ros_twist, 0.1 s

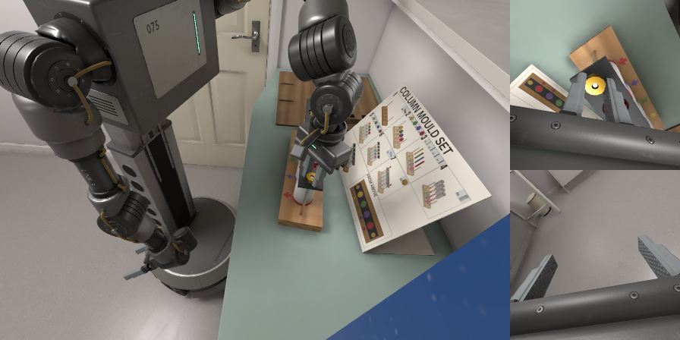R 15 -327 587, -71 -60 -37, -47 79 -39, 110. L 516 -74 1055, 0 0 -100, -83 55 0, 24. Base. Camera 541 -473 1487, -26 62 -74, 91 42 2

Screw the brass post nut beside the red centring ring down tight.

right_twist: {linear: {x: 0.000, y: 0.000, z: 0.000}, angular: {x: 0.00, y: 0.00, z: 0.00}}
right_gripper: {position: 0.110}
left_twist: {linear: {x: 0.003, y: 0.000, z: -0.001}, angular: {x: -0.01, y: 0.01, z: -2.12}}
left_gripper: {position: 0.020}
cmd_vel: {linear: {x: 0.000, y: 0.000}, angular: {z: 0.00}}
